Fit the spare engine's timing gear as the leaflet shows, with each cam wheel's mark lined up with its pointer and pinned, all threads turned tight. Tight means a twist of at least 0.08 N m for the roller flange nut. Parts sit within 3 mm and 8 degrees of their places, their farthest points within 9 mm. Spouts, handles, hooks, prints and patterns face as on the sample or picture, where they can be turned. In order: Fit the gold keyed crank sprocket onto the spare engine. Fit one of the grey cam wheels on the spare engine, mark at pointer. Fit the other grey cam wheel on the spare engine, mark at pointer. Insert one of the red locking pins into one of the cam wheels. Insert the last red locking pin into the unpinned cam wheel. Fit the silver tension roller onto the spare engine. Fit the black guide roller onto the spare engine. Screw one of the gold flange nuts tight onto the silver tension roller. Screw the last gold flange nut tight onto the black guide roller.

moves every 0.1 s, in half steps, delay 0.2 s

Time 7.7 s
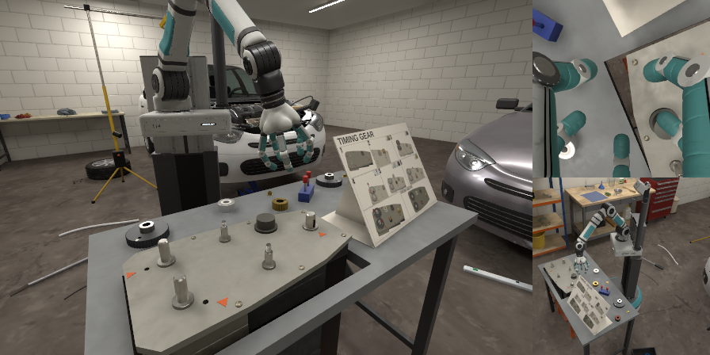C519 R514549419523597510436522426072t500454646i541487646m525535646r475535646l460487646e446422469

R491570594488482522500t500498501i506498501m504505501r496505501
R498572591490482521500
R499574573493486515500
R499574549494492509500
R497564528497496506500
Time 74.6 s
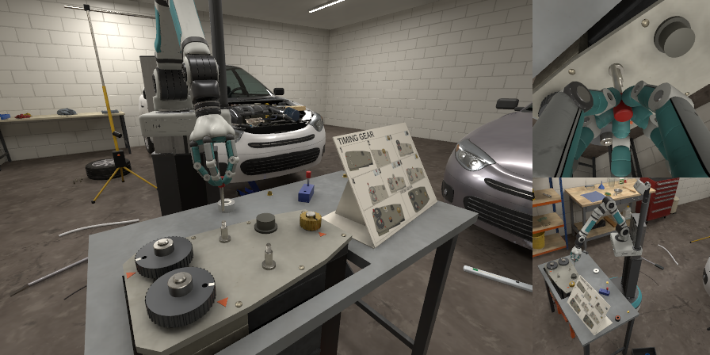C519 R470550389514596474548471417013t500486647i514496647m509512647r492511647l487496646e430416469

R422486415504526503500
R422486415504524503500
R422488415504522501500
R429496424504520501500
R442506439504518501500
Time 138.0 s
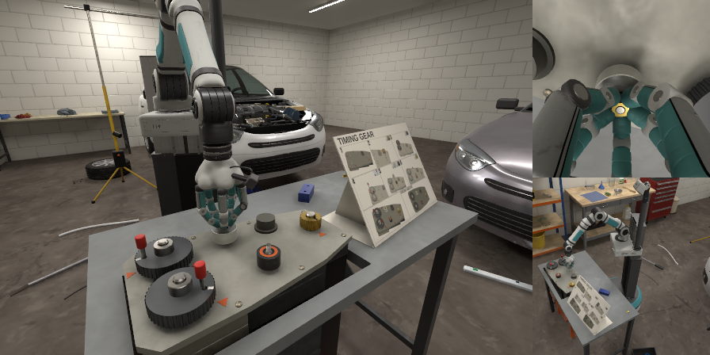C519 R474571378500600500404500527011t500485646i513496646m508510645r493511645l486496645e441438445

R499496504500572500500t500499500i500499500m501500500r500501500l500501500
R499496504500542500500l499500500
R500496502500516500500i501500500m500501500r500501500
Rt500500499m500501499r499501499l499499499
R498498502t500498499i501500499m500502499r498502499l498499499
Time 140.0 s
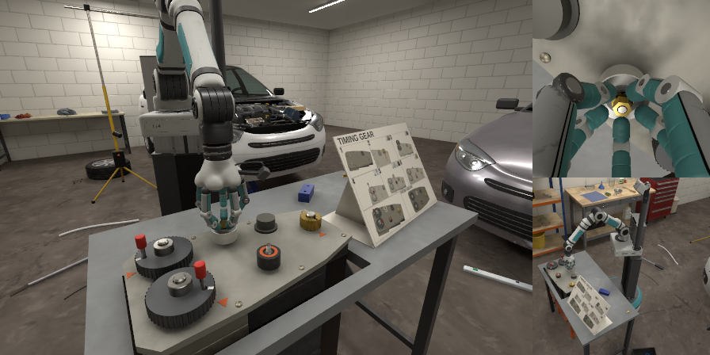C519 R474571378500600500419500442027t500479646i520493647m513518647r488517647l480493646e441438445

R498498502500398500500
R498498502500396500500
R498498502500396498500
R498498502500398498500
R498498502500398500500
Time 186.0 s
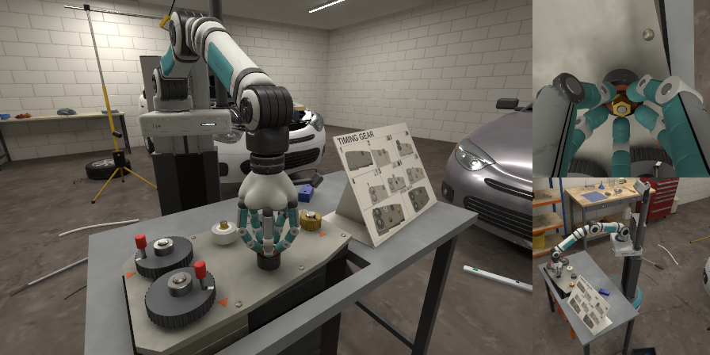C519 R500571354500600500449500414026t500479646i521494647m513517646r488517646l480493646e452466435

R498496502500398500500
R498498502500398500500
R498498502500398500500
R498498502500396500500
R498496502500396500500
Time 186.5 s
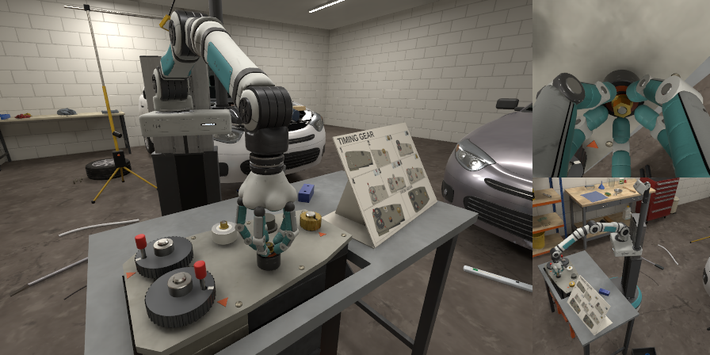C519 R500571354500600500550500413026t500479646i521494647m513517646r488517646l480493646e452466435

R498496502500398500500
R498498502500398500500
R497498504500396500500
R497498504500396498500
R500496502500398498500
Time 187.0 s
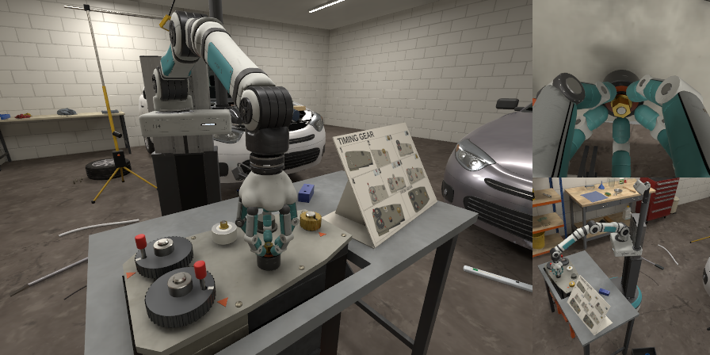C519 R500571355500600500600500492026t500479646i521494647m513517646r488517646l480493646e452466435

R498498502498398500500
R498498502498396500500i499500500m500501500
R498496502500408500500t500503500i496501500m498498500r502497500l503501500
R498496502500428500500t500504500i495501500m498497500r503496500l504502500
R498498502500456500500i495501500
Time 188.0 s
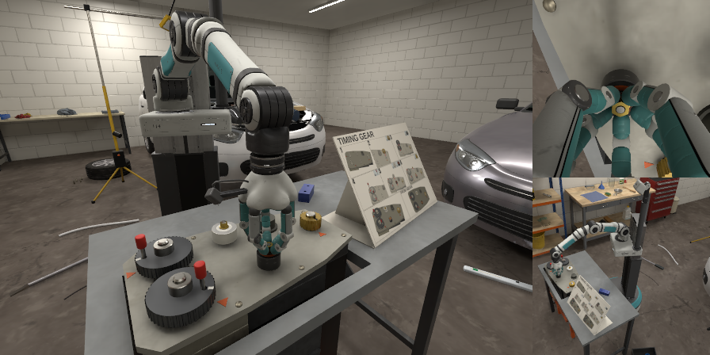C519 R500571354500600500549500587016t500484647i514496648m510513647r491513647l484495647e452466435

R497498504500540500500t500511493i483505488m491488490r511485489l517505489
R498496502500568500500t500511493i483506488r510485489l517506489
R498496502498590500500t500509495i486505491m493492494r508486491l514506492
R498496502498602500500t500507496i488505493m494493495r506487492l512506493
R498494502500606500500t500508496i486505492m493492494r507485491l514506492
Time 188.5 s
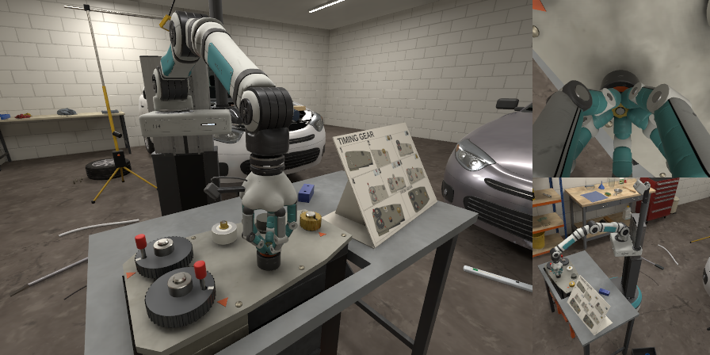C519 R500571354500600500578500563011t500486645i512496646m508510645r493512646l486495646e452466435

R498496502500606498500t500510494i484506489m492490492r508483489l516507489
R498496502500606500500
R498494502500606500500l516507490
R498494502500606500500
R496494501500608500500
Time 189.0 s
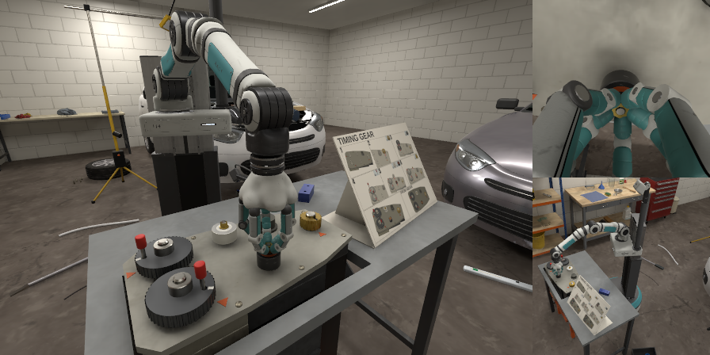C519 R500571354500600500592500461011t500487645i512496646m508511645r493512646l486495646e452466435

R495496503500608500500
R495496503500606500500
R495494503500606500500r507482489l515508490
R495494503500606500500
R495496503500606500500
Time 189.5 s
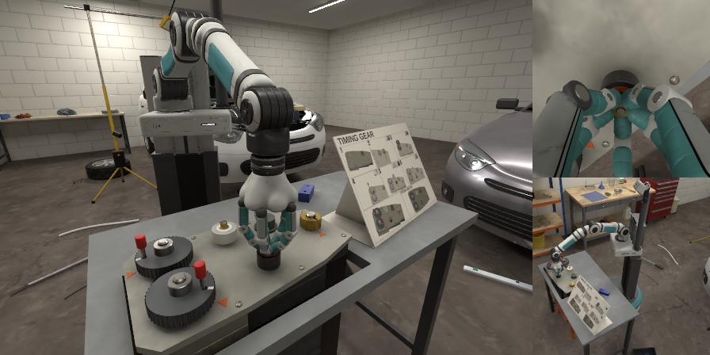C519 R500571354500600500517500401011t500487645i512496646m508511645r493513646l486495646e452466435

R495496503500606500500
R495494503500606500500
R495496503500606500500
R495496503500606500500m491490493r506481489l515508490
R497494506500608500500
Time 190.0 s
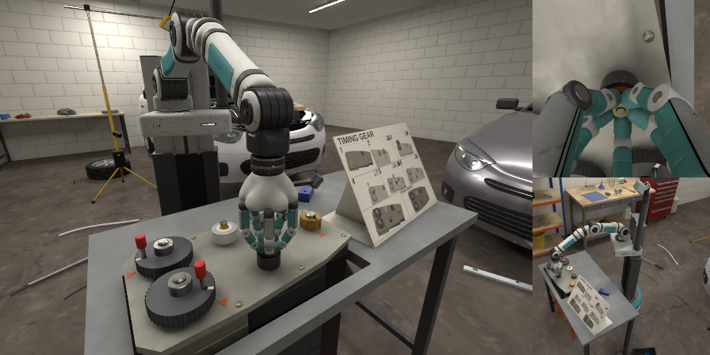C519 R500571354500600500427500432011t500487645i512496646m508511645r493512646l486495646e452466435

R497496506500608500500
R497496506500606500500
R497496506500606500500
R497496506500606500500
R497496504500596500500t500505497i491503495m495495496r504490494l508505495
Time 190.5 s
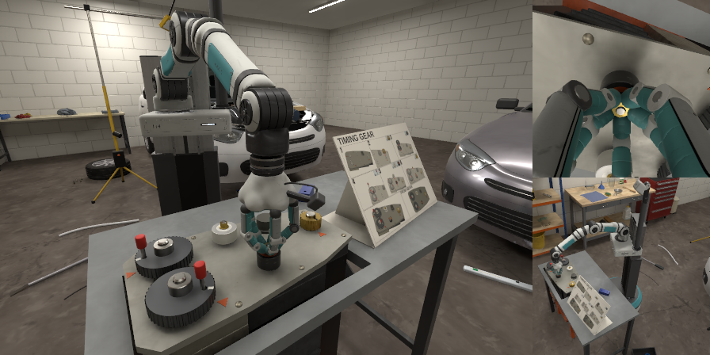C519 R500571354500600500403500524011t500486645i512496646m508511645r492512646l486495646e452466435

R497496504500578500500t500501500i500501500m500500501r501500500l501500500
R497496504500552500500t500499500i501500500m500501500r500501500l499500500
R499496504500524500500m501501500r499501500
Rt500500499i500500499m500501499l499500499
Rt500499499i501500499m500501499
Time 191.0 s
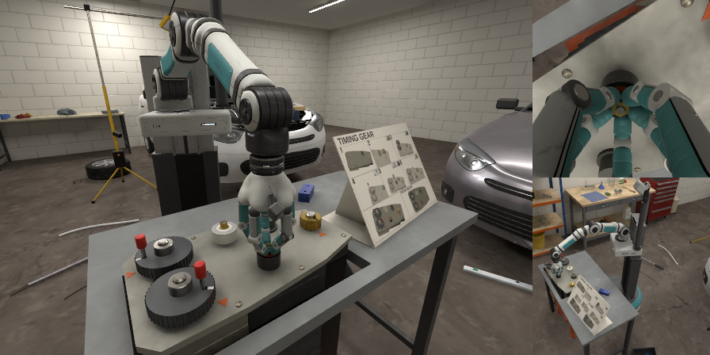C519 R500571354500600500434500575015t500484646i514495647m510512646r492514647l484495646e452466435

Rt500496499i503499499m502504499r497503499l496499499
Rt500495500i504499499r497503500l497499500
Rt500498500
R496498501500486500500t500499501i503499501m501501501l498500501
R496498501500462500500t500499501m501501502
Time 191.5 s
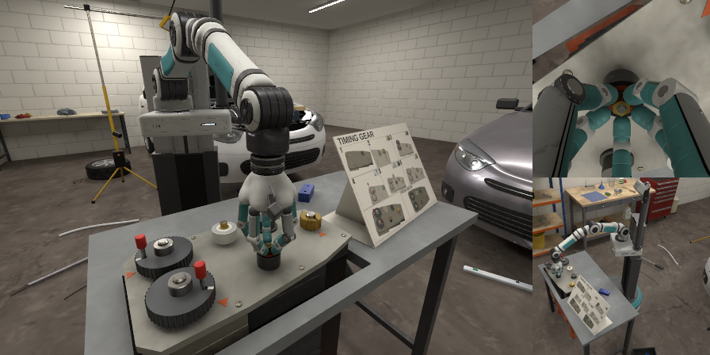C519 R500571355500600500434500575022t500480645i517494646m511515645r489516646l482494645e452466435

R498498502500434498500i502500501r499501500l498500501
R498496502500412498500i501500500m500501501
R498496502498400500500
R498496502498394500500t500499500m500501500
R497498504500394500500
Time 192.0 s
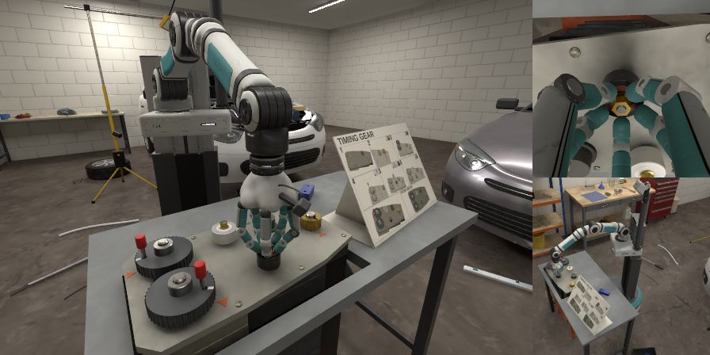C519 R500571354500600500402500520026t500479646i520494646m512517646r488517646l480494646e452466435

R498498502500394500500
R498498502500394500500
R498498502500394500500
R497498504500394500500
R498498502500394500500
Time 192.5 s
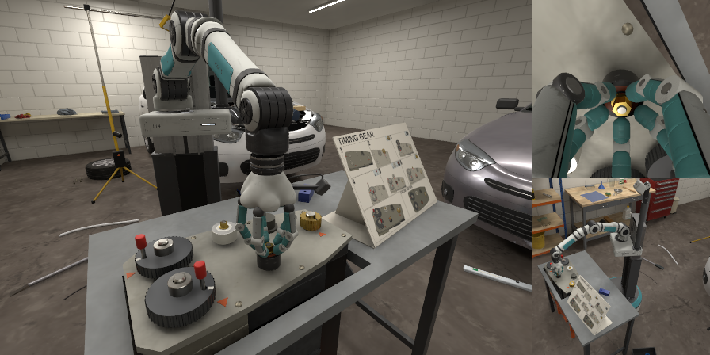C519 R500571354500600500429500429027t500478646i520494646m513517646r488517646l480494646e452466435

R498496502500394500500
R498496502500394500500
R498498502500394500500
R498498502500392500500
R498498502500392500500
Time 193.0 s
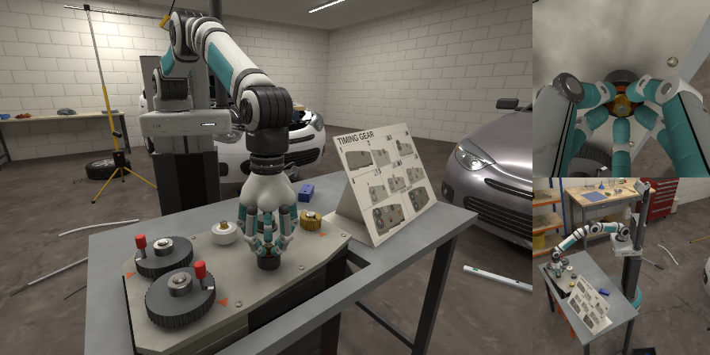C519 R500571354500600500511500401027t500478646i520494646m513517646r488517646l480494646e452466435

R498496502500394500500
R497498504500394500500
R497498504500394500500
R498498502500394500500
R498496502500394500500
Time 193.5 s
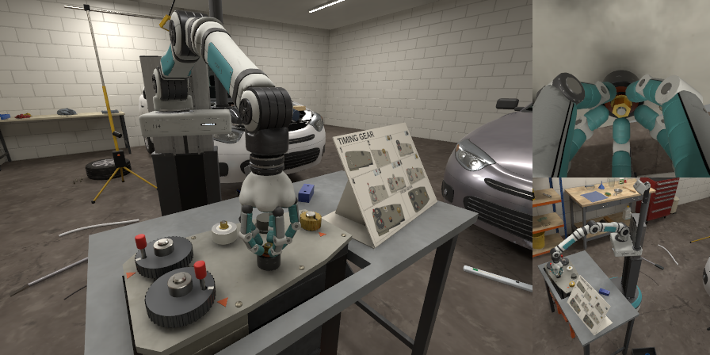C519 R500571355500600500590500455027t500478646i520494646m513517646r488517646l480494646e452466435

R498496502500394500500
R498496502500394500500
R498498502500394500500
R498498502500402500500t500502500i498501500m498498500r501498500l503501500
R498498502500420500500t500504500i496501500m497496500r502496500l505501500
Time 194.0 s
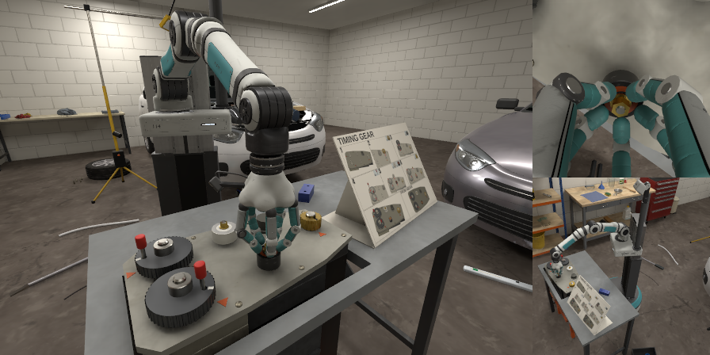C519 R500571354500600500581500559027t500478646i520494646m513517646r488517646l480494646e452466435

R497498504500446500500t500504500
R497498504500474500500t500504500i496501500m497496500r503496500l505501500
Rt500504500i496501500m497496500r503496500l504501500
Rt500504500i496501500l501500500
Rt500502499i497501498m498497498r502497498l505502497
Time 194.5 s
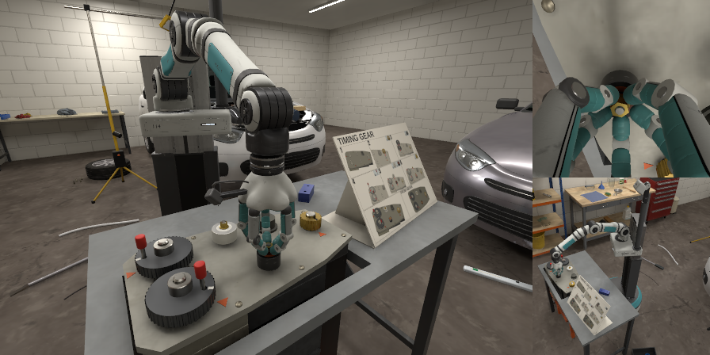C519 R500571355500600500549500587016t500484646i516495647m509513647r490513647l485495647e452466435

R498498502500512498500t500505496i493503495m495493494r505493494l510504494
R498498502500536498500t500507495i489504493m493490492r508490492l513505492
R498496502500562500500i490504494m493491493r507491493
R498496502500586500500r506492494l511503493
R498496502498600500500i490504494r506491494l512503493
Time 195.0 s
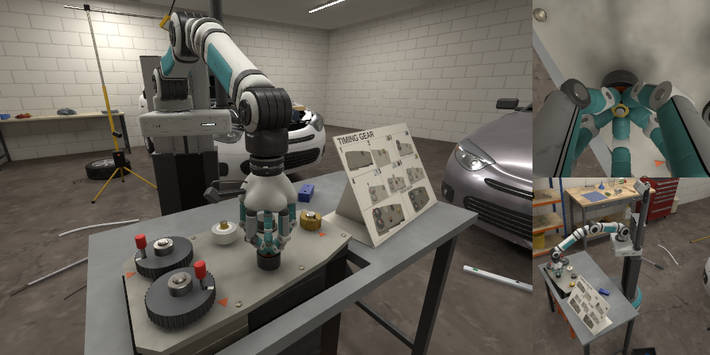C519 R500571354500600501570499572013t500485645i513495645m508511646r492512645l486496646e452466434

R498494502500606500500t500508496i488505493m491490492r507490493l514503492
R497494504500606500500t500509495i486505491m490487490r509488491l516504491
R497496504500606500500t500510494l516504490
R497494504500606500500i486506491m490487490r509487491
R495494503500608500500t500509495
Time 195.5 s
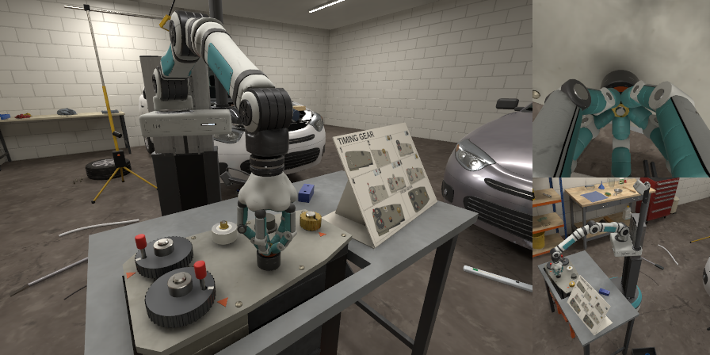C519 R500571354500600500599500484012t500486645i513495645m508511646r492511645l487496646e452466435

R495494503500608500500
R497494504500606500500
R497494504500606500500
R495494503500606500500
R495494503500606498500
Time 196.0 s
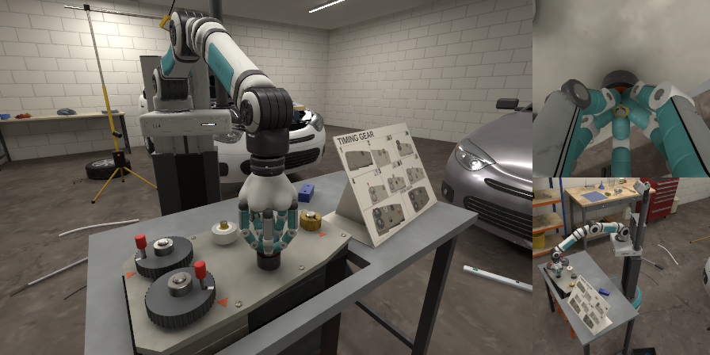C519 R500571354500600500540500408012t500486645i513495645m508512646r491511645l487496646e452466435

R495494503500606498500
R497494504502606500500
R497494504502606500500
R497494504500606500500
R497494504500606500500
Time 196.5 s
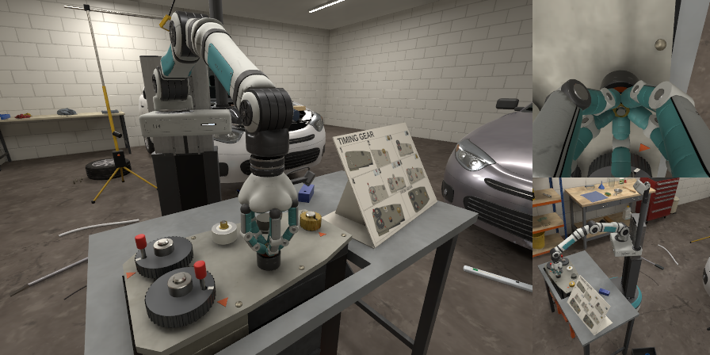C519 R500572354500600500445500416012t500486645i513495645m508512646r492511645l487496645e452466434

R497494504500606500500
R497494504500608500500
R497494504500608500500i487508491m489487490r509488491l515504491
R497494504500606500500
R497494504500606500500
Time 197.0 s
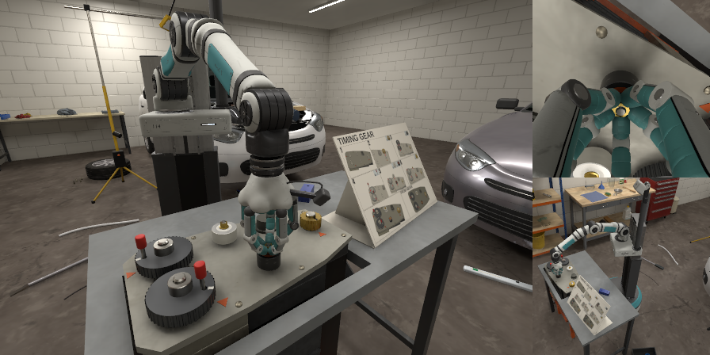C519 R500572354500600500400500491012t500486645i513495645m508511646r492511645l487495645e452466435

R497494504500600500500t500506497i491504495m493492494r506493495l509502495
R497494504500582500500t500501499i498500499m499498499r501499499l502501499
R497494504500558500500t500499500i500499500m501500500r500501500l499500500
R499496504500528500500m500501500
R499496504498508500500t500500499i500500499m500501499r499501499l500500499
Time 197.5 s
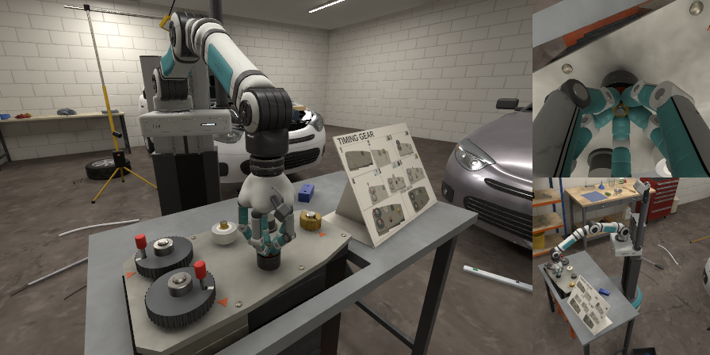C519 R500571354500600500428500570014t500485646i514495646m509512646r491512646l486495646e452466434

Rt500500499i501501499m500501499l499499499
R498498502t500497500i502500499m502503500r498502500l497499500
Rt500497500i502500499
R498498502500490500500
R498496502500468500500i502500500m501502500r498502500l498499500
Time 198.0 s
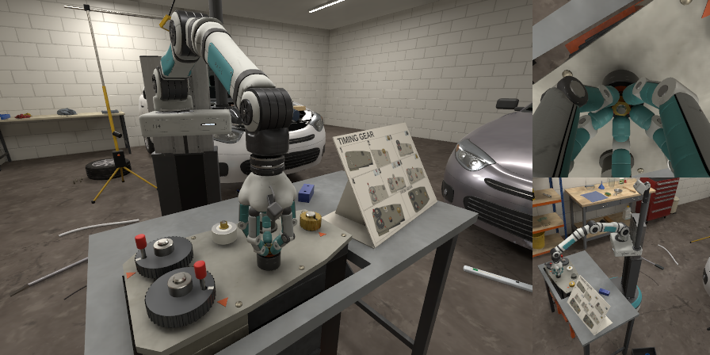C519 R500571354500600500434500575020t500481645i517494645m511515646r490514645l483494646e452466435

R498498502500442500500t500499501i502500501r498502501l497499500
R498498502500418500500t500499501i502500501m501502500r498503501
R497498504500402500500t500498501i502500501m501501501l498500501
R498496502500396500500
R498496502500396500500
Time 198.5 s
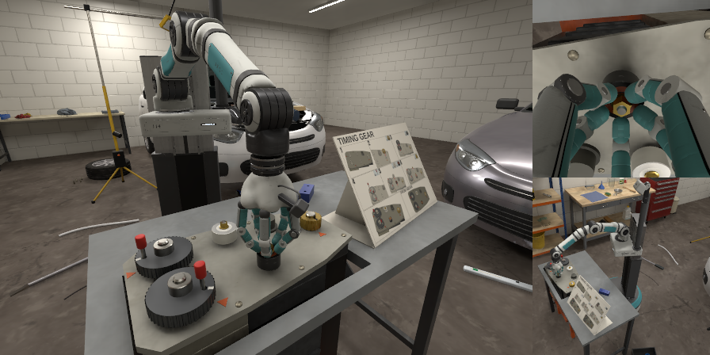C519 R500571354500600500406500534025t500480646i519494646m512517646r488516646l481493646e452466435

R496498501500396500500
R498498502500396500500
R498498502500396500500
R497498504500396500500
R497496504500396500500
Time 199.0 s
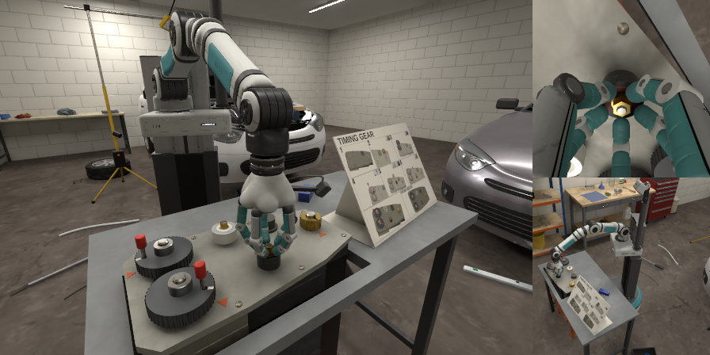C519 R500571354500600500419500442027t500478646i520494646m512517647r488517646l480494647e452466435

R498496502500396500500
R498498502500396500500
R498498502500396500500
R498498502500396500500
R498496502500396500500
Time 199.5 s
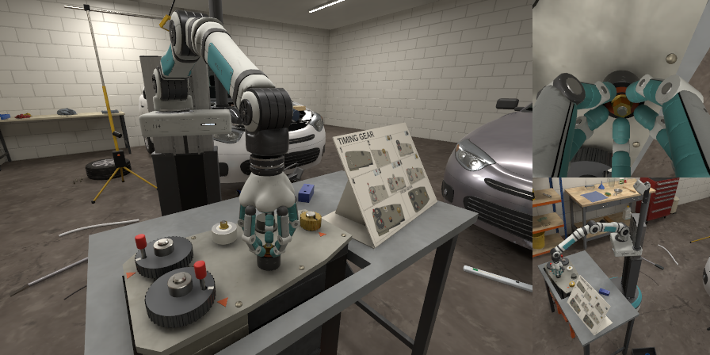C519 R500571355500600500512500401027t500478646i520494646m512517647r488517646l480494647e452466435

R498496502500396500500
R498496502500396500500
R498498502500396500500
R498498502500396500500
R498498502500396500500
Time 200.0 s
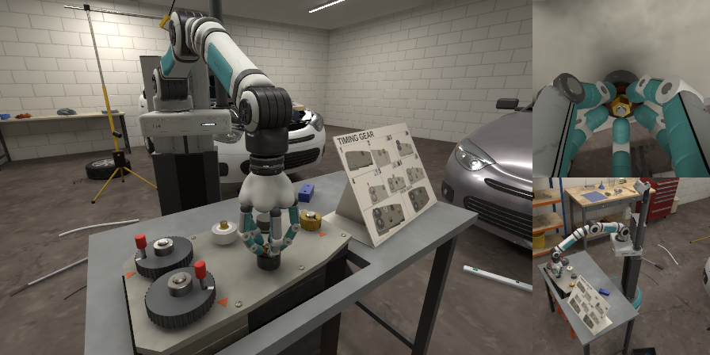C519 R500571354500600500589500454027t500478646i520494646m512517647r488517646l480494647e452466435

R497498504500396500500
R497498504500396500500
R498496502500396500500
R498498502500402500500t500502500i499500501m498498500r501499501l502501500
R498498502498418500500t500506500i495501501m497496500r503496501l505501500
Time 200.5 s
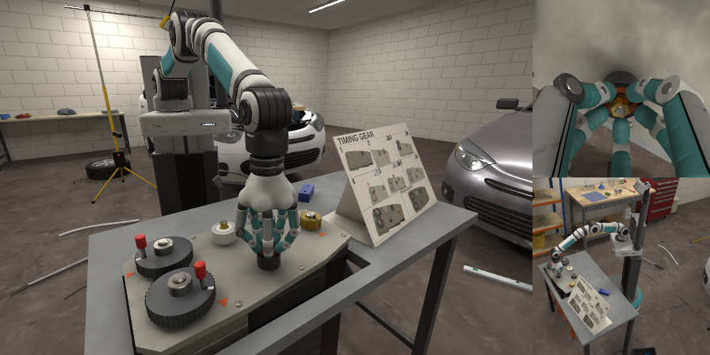C519 R500571355500600500592500539027t500478646i520494646m512517647r488517646l480494647e452466435

R498498502498440500500t500507500i492502500m497496500r505493500
R498496502500470500500t500505500i494502500m497495500r504495500l505501500
Rt500505500i494502500m497495500r504495500l505502500
Rt500502499i497501498m498498498r502497498l503501498
R499498504500500500500t500509495i488504493m493491493r508489492l512504493
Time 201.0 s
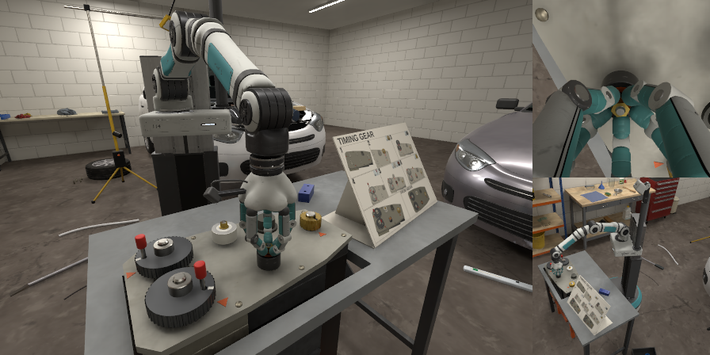C519 R500571354500600500558500582015t500484647i514495647m509512647r491513648l484495647e452466435

R499498504500506500500t500515491i480506486m488484487r513482485l520506486
R498496502500528500500t500518489i477507484m487482485r515480483l523508484
R498496502500554498500t500517489i479507485m488484487r513481484l522506485
R498496502498580498500t500512492i485506489m492489491r509485489l518503489
R498496502500598500500m491490492l518500490
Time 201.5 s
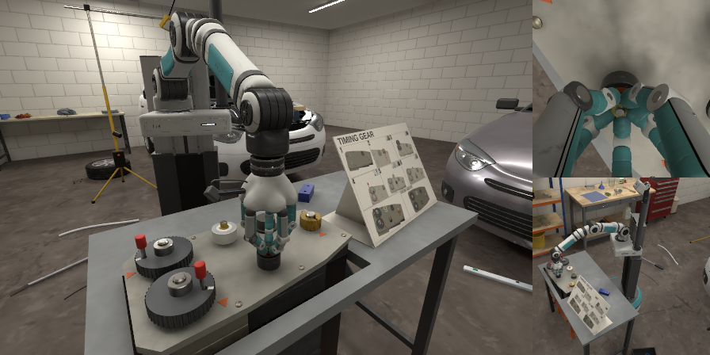C519 R500572355500600500574500568010t500486646i511495646m508509645r494512646l485498646e452466434

R498494502500604500500t500514492i483507488m489488490r509482487l521500488
R498496502500606500500t500516491i480508486m487486488r511480485l523501486
R498496502500606500500t500517489i479509484m486485486r511479483l524502484
R496494501500606500500i479509485m487485487r511479484
R495494503500606500500l525502484
